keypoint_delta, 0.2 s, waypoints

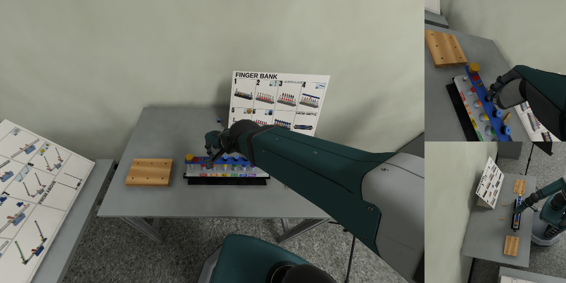R 6 474 332, 0 100 0, -45 0 89, 0, tips 15 44 122, 24 51 123, 6 57 125. Base. Head 22 50. Camera 1427, 0 77 64, 100 0 0

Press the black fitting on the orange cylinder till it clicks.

R500497500500499500500499500t503519491i498492496m499489494 B500500500
